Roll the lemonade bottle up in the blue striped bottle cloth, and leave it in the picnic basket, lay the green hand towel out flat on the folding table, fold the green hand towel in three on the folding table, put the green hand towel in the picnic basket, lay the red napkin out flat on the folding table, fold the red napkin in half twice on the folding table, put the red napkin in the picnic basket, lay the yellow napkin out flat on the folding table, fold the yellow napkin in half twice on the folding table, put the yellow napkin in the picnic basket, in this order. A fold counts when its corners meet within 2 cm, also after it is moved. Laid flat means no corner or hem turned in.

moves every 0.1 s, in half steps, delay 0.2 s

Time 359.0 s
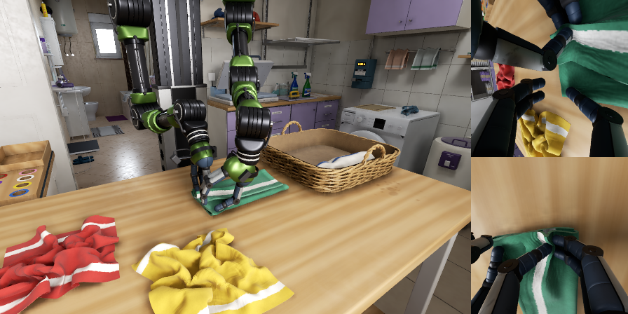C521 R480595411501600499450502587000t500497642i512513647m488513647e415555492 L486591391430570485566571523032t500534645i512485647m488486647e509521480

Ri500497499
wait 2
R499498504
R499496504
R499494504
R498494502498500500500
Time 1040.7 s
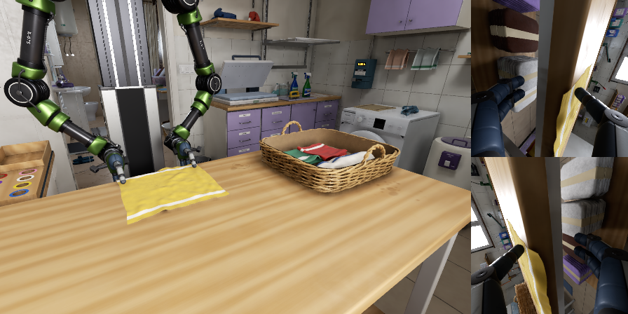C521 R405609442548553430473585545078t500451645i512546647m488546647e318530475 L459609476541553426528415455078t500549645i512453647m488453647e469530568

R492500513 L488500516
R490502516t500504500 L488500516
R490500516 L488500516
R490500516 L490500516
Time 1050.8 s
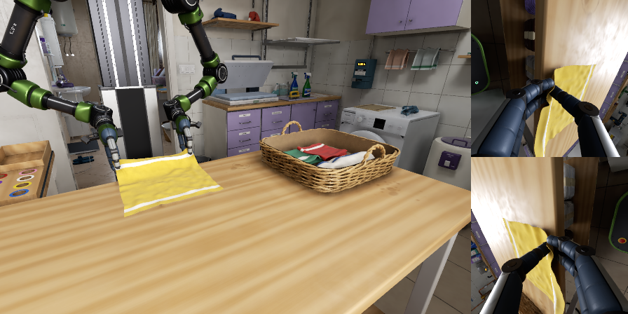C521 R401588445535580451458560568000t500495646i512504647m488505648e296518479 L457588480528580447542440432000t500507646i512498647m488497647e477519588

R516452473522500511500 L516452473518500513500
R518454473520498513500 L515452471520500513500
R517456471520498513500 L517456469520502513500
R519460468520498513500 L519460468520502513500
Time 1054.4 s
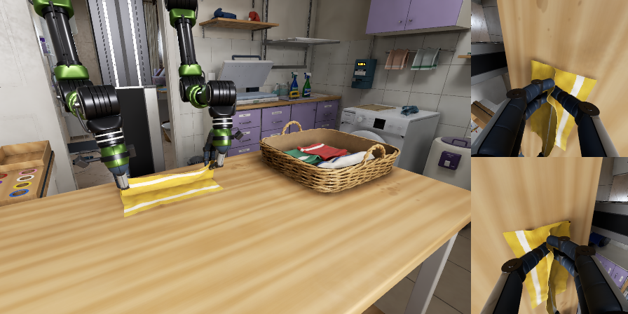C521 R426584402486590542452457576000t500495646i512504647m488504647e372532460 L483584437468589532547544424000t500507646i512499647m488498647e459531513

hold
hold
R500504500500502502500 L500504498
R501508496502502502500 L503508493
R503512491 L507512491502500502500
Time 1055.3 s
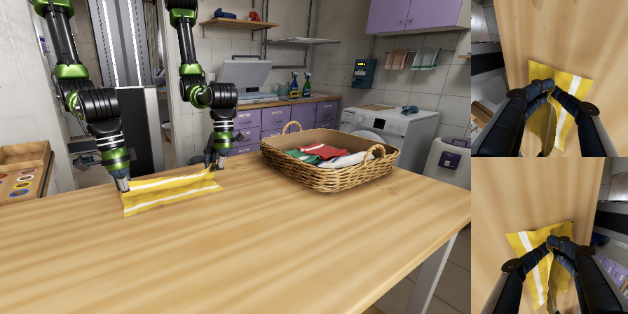C521 R427586401486589543453455576000t500495646i512504647m488504647e373531458 L484586436467589532547545424000t500507646i512499647m488498647e459531511

R503514493502500502500 L507514491502502502500
R503514491502500502500 L505514491
R503514491504502501500 L505514491504500501500
R503514493 L505514491504500501500
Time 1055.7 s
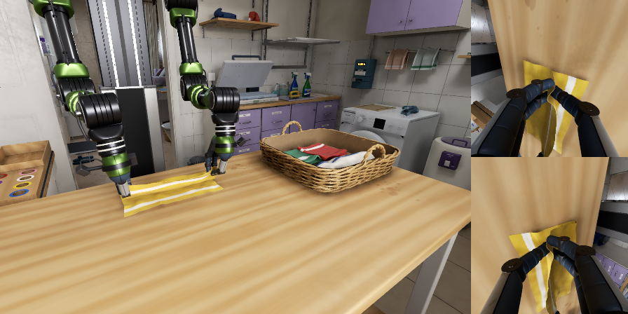C521 R428588400485588545454454576000t500495646i512504647m488504647e374530456 L485588434467588534546546424000t500507646i512499647m488498647e461529508

R503516493504502501500 L505516493
R503516493 L505516493502500502500
R503516493502500502500 L505514493502500502500
L501510496
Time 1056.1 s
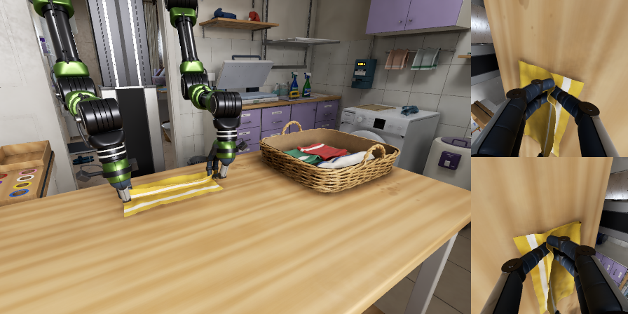C521 R428591398485587547455452575000t500495646i512504647m488504647e376529454 L486591432466587536545548425000t500507646i512499647m488498647e462528505

hold
L500502500
hold
hold
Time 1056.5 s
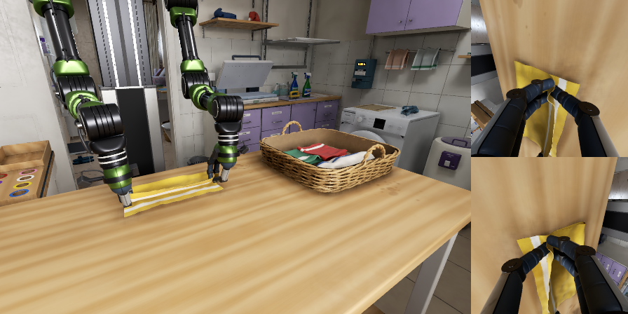C521 R429593397484586548456451575000t500495646i512504647m488504647e377528452 L486593431466586537544550425000t500507646i512499647m488498647e463527503

hold
hold
hold
L498496502
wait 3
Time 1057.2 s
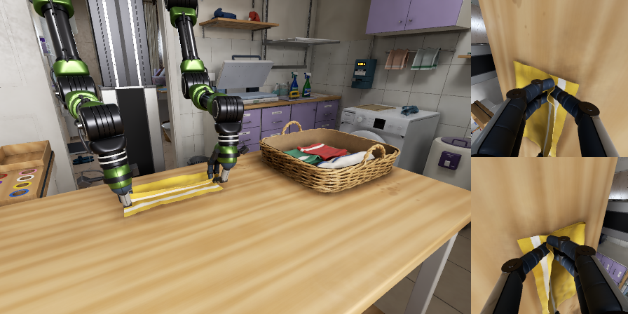C521 R429593397484586548456451575000t500495646i512504647m488504647e377528452 L486593431466586537545550425000t500507646i512499647m488498647e463527503

R498496502m500487494 Li500513493
R498494502498500498500t500508494i500496496m500495496 L500496502498500498500t500492495i500503497m500503497
Rt500490498i500512499m500511499 Lt500509498i500486499m500487499
R500494502t500479500i500522500m500522500 L500494502t500519499i500479500m500482499
R500494502t500475501i500524501m500524500 Lt500523500i500476500m500475500
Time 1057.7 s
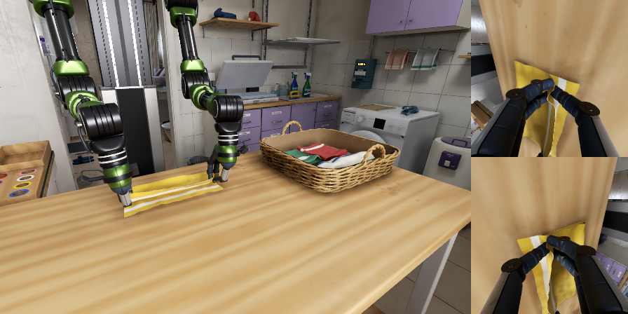C521 R429593397484587547455451575000t500495645i512505646m488505647e377528452 L486593431466587537545549425000t500507646i512498647m488497646e463527503

Rt500483501i500516501m500517500 L498494502t500516501i500482500m500482501
R500494502i500507500m500507500 Li500490500
L500494502t500502500i500496500
R500494502 L500494502m500499500
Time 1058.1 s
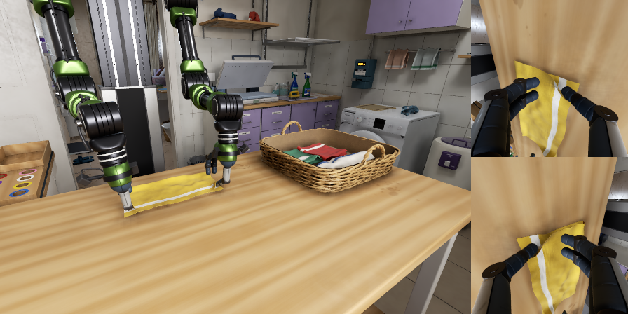C521 R429592397485587547455452575038t500472646i512527647m488527647e376528453 L486592431466587536545549425037t500529645i512474646m488474646e463527504

L500494502
R500494502 L498494500
R500494500 L498494500
R500494500
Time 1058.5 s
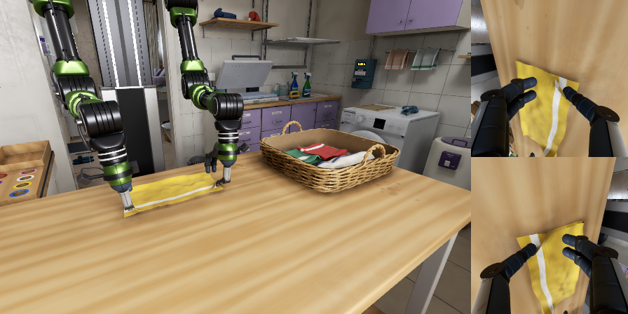C521 R429592397485587547455452575040t500471646i512528647m488528647e376528453 L487592431466587536545549425040t500530645i512472646m488472646e463527504

R498494500 L500494502
L500496502
hold
hold
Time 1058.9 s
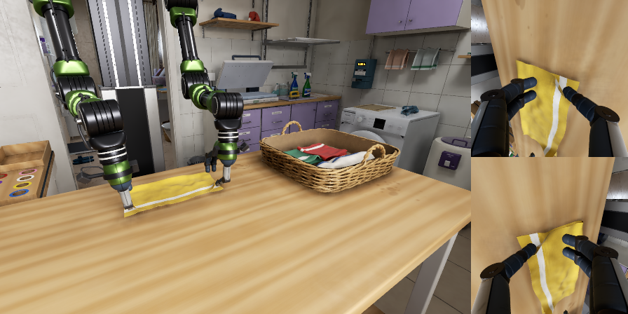C521 R429591397485587547455452575040t500471646i512528647m488528647e377528453 L487591431466587536545549425040t500530645i512472646m488472646e463527504

R503498495498500498500 L503498495498500498500
R508498488495500497500 L508498488495500497500
R512498484493500497500 L509498482493500495500
R511498482491500495500 L511498482491500495500
R510498486491500495500 L510498484491500495500
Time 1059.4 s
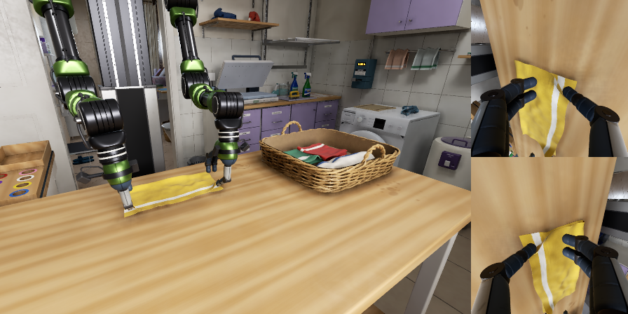C521 R430591396485588546455453576040t500471646i512528647m488528647e377528452 L487591430467588535545547424040t500530645i512472646m488472646e463527503

R506498489491500495500 L506498489491500495500
R503496495489500494500 L503496493489500494500
R502492498485500492500 L502492498484500490500
R500482500480500489500 L500482502480500489500
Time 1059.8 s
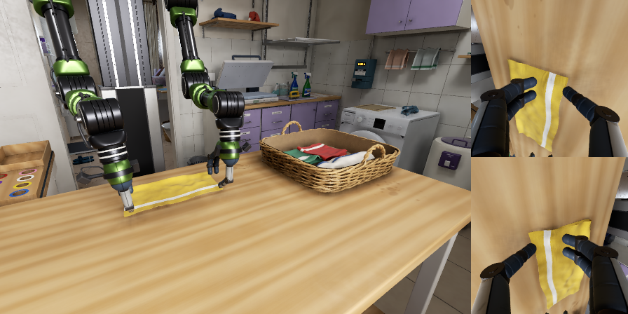C521 R431591393487590542454457578040t500471646i512528647m488528647e377528452 L489591427469590531546543422040t500530645i512472646m488472646e463527503

R498472502478500487500 L499472504478500487500
R497460505475500484500 L497460505475500486500
R497456507477500486500 L497454505477500486500
R499464504482500489500 L497464505482500489500
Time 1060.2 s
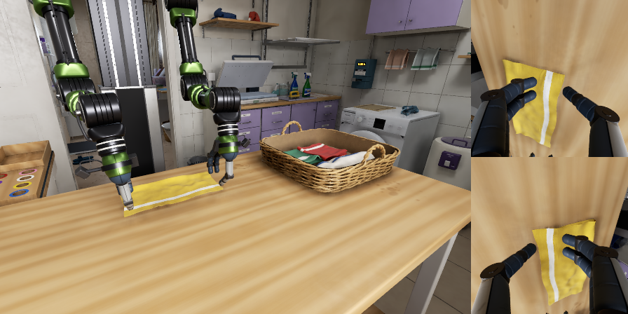C521 R432588392493594532452469582040t500471646i512528647m488528647e374530456 L489588427475594521549531418040t500530645i512472646m488472646e461529508

hold
hold
hold
hold
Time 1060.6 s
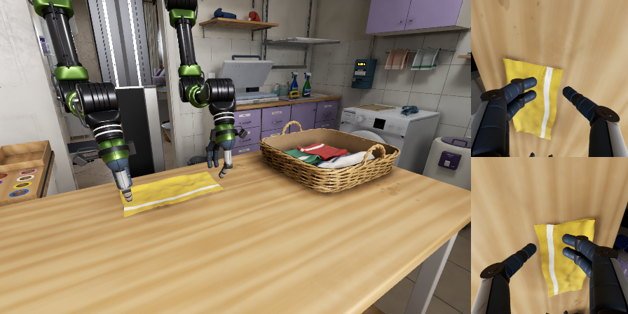C521 R432583393498597523450479584040t500471646i512528647m488528647e370533462 L489583427480597512550521416040t500530645i512472646m488472646e458532514

R498498502
R497496505 L496498503t500504500i500495500m500495500
R489494506498502498500 L484498501498502498500t500513500i500487500m500487500
R481490507495504497500 L467498497495504497500t500520500i500479500m500479500
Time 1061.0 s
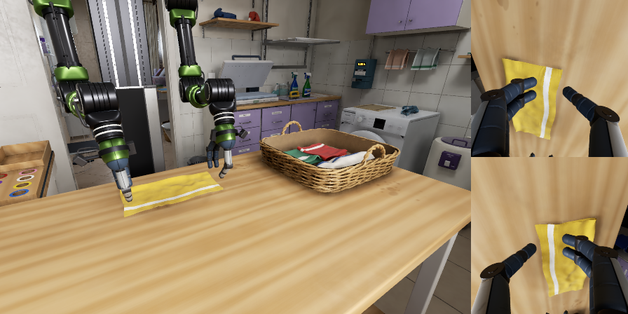C521 R432583393498597523450480584040t500471646i512528647m488528647e370533462 L489583427480597512550521416040t500530645i512472646m488472646e458532515

R473488509493506497500 L455498495495506495500t500524500i500476500m500476500
R471484511493506495500 L450498494493508493500t500517500
R469484511491506495500 L448498494493508493500
R469486511491506495500 L451500496493506493500
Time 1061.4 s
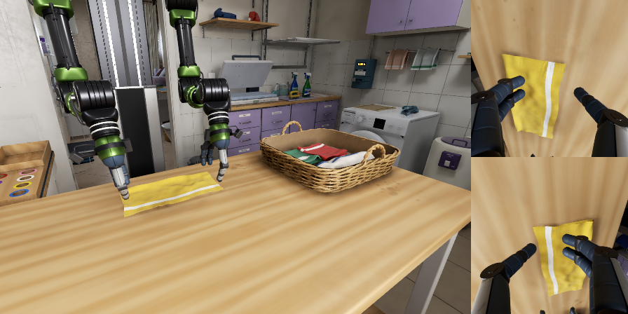C521 R429582393500598520452482586040t500471646i512528647m488528647e368534464 L485583426482598511549518415084t500551646i512450647m488450647e456533516

R469486511491506495500 L451500496493506493500
R469486511493506497500 L451500496493506493500
R467486511493506497500 L453502498493506493500
R467488511493506497500 L453500498493508495500
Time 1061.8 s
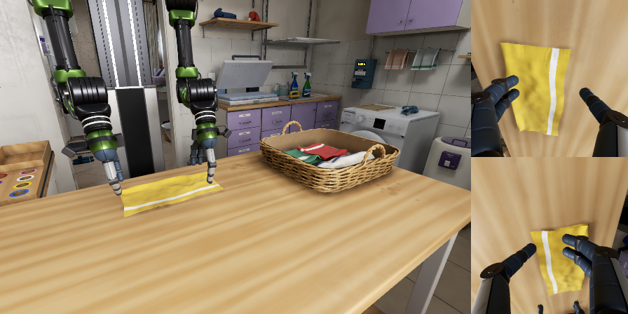C521 R425580395504599516454488588040t500471646i512528647m488528647e363535469 L477583425487599507546513412095t500557646i512444647m488444647e453534519

R465488512493506497500 L453502498495508495500
R465488512493506497500 L451504498495508495500
R464488514493506497500 L451508498495508495500
R464488514493504497500 L451510498495506495500
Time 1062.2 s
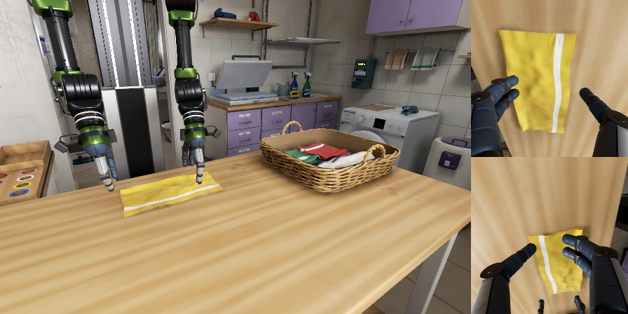C521 R420578396506599512457491590040t500471646i512528647m488528647e359536474 L470584424490599505543508410096t500557646i512444647m488444647e451535522

R462490514493504497500 L451512500495506497500
R463490512493504497500 L451514500495506497500
R462490512496506499500 L453514500495508497500
R464490514496506499500 L457516499495508497500
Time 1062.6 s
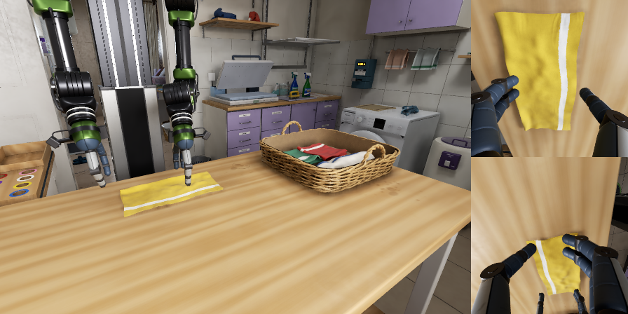C521 R414576398508599509459495591040t500471646i512528647m488528647e355537479 L462585424493600503540505408096t500557646i512444647m488444647e449535524

R466490514496506499500 L464516500495508495500
R468492513493504497500 L472516501495508495500
R472492513493504497500 L480514501495506497500
R474492512493504497500 L486514502
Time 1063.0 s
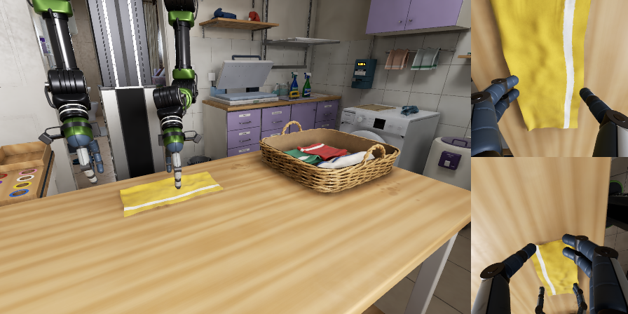C521 R408575400509599506462498592040t500471646i512528647m488528647e352537484 L456588423496600500536502407096t500557646i512444647m488444647e447535526

R476494512493504497500 L490512502
R477494510491504497500 L492512501
R477494510491504497500 L494512501
R479494510491502497500 L496514501
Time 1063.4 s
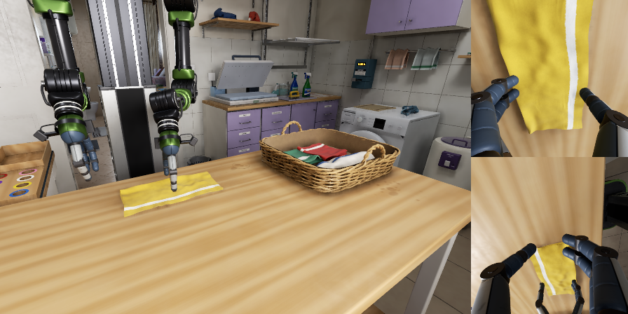C521 R404574401511599502464502593040t500471646i512528647m488528647e349537489 L453590423497600499534500406096t500557646i512444647m488444647e447536527

R482496511491502497500 L496514501
R486496511491502497500 L498512500
R489496508 L498508502
hold
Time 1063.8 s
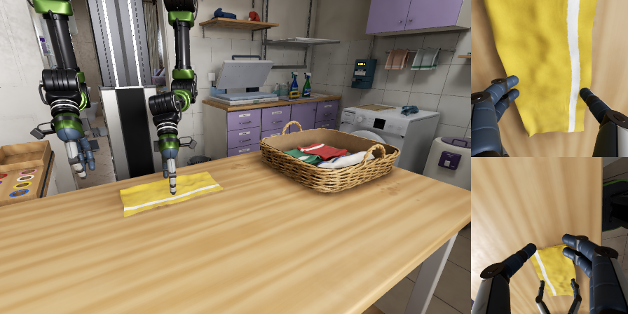C521 R401573402512599497465507594040t500471646i512528647m488528647e347536494 L453593423497600499534500406096t500557646i512444647m488444647e447536527

hold
R498500502
hold
hold
hold
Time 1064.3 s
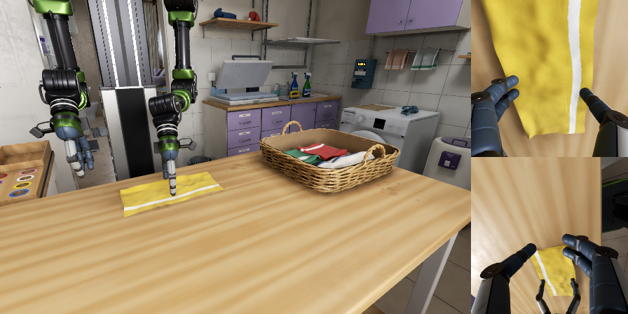C521 R400573403513599495466509594040t500471646i512528647m488528647e345536496 L453594423497600499534500406096t500557646i512444647m488444647e447536527

hold
L500502502
L500504502
L500506500
L500506500
L498506502
L498506502
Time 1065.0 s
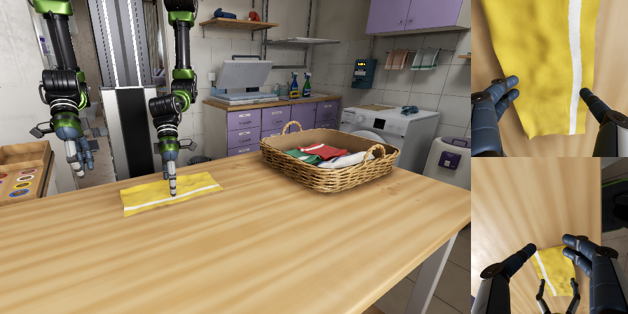C521 R400573403513599495466509594040t500471646i512528647m488528647e345536496 L453594423497600499534500406096t500557646i512444647m488444647e447536527

L498508502
L500508502
L500508502
L500506502
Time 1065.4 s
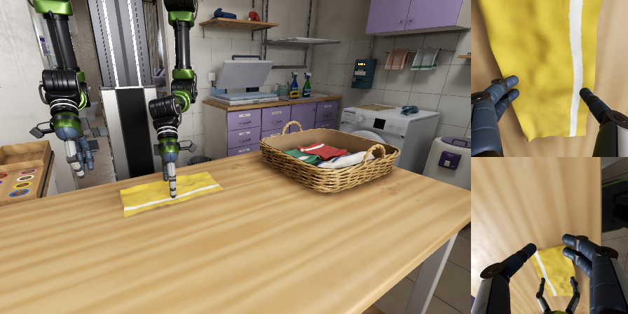C521 R400573403513599495466509594040t500471646i512528647m488528647e345536496 L452595423497600499534500406096t500557646i512444647m488444647e447536527

L500506502
L500506502
hold
hold
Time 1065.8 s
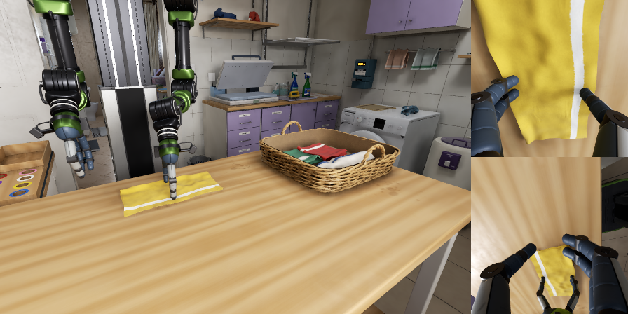C521 R400573403513599495466509594040t500471646i512528647m488528647e345536496 L453597423497600499534500406096t500557646i512444647m488444647e447536526

hold
L500502502
L500502502502500500500
L500504502
L500502502
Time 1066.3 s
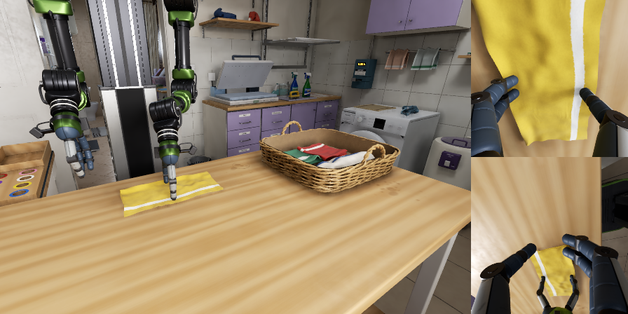C521 R400573403513599495466509594040t500471646i512528647m488528647e345536496 L453597423497600499534500406096t500557646i512444646m488444647e447535526

L501502504500496502500
L501502504500486502500
L501502504500478502500
L501502504500472500500
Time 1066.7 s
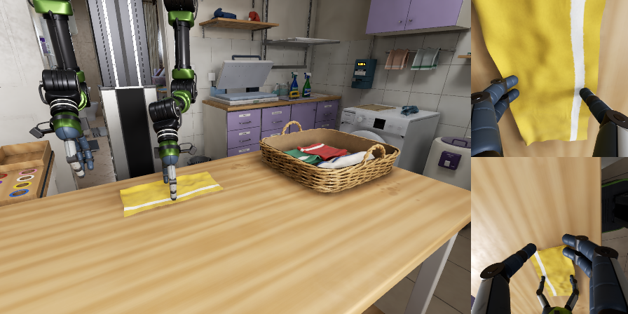C521 R400573403513599495466509594040t500471646i512528647m488528647e345536496 L453597423496600500535501406096t500557645i512444646m488444647e447535526

L501500504500470500500
L501502504500470500500
L501502504500470500500
L498502502500470500500
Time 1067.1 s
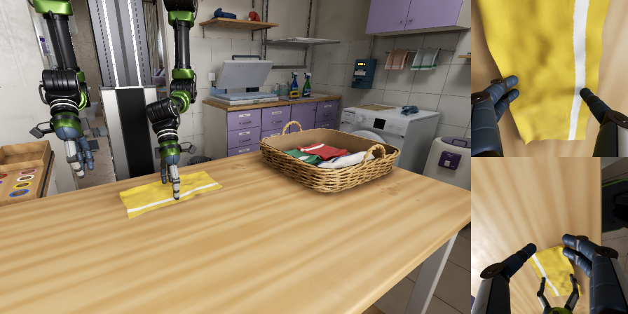C521 R400573403513599495466509594040t500471646i512528647m488528647e345536496 L453597423496600499548501412096t500558645i512444646m488444647e446535525

L498502502502468500500i500500501
L498502502500468500500
L501502504500468500500
L501502504500468500500
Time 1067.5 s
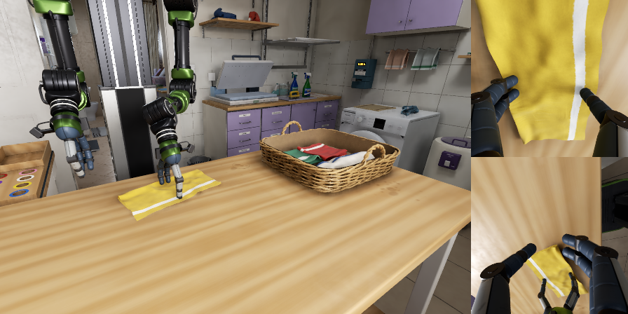C521 R400573403513599495466509594040t500471646i512528647m488528647e345536496 L453597423496600499561501421097t500558645i512443647m488444647e446535524

L501502504500470500500t500499500i500501500
L499502504500470500500
L501502504500470500500
L501502504500468500500i500501500
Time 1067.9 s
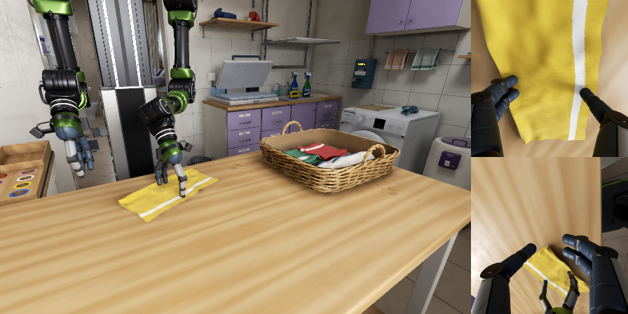C521 R400573403513599495466509594040t500471646i512528647m488528647e345536496 L453597423496600498574501432096t500557645i512443647m488444647e445535522

L501502504500468500500
L501502504500468500500
L500500502500468500500
L501502504500468500500t500500501
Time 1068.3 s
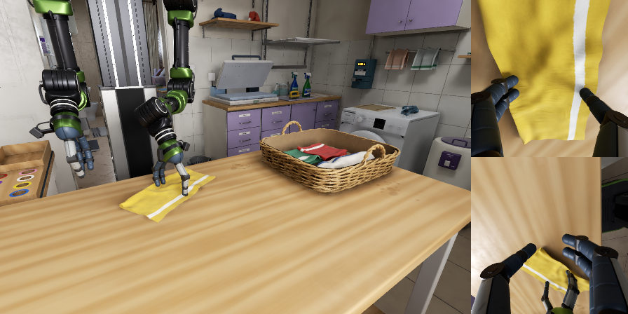C521 R400573403513599495466509594040t500471646i512528647m488528647e345536496 L453597423497600498584501445096t500557645i512444647m488444647e445534521

L499502504500474500500
hold
hold
L500502502t500499500
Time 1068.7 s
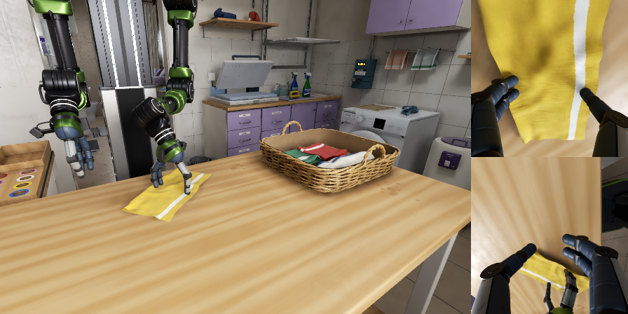C521 R400573403513599495466509594040t500471646i512528647m488528647e345536496 L453597423497600497591501459096t500558646i512444647m488444647e445534519

hold
hold
L500502502500494500500
L501502504500486500500
L499502504500478500500
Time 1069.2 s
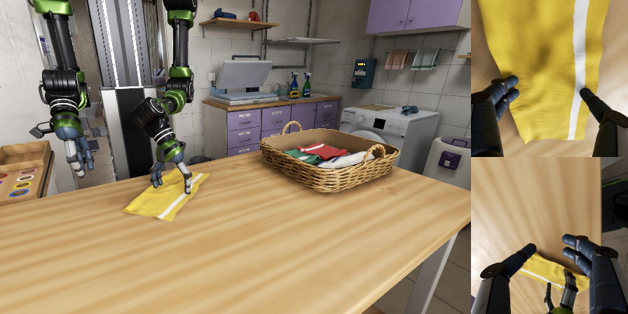C521 R400573403513599495466509594040t500471646i512528647m488528647e345536496 L453597423497600497592501461096t500557646i512444647m488444647e444534518

L499502504500474500500
L499502504500472500500
L501502504500470500500
L501502504500470500500
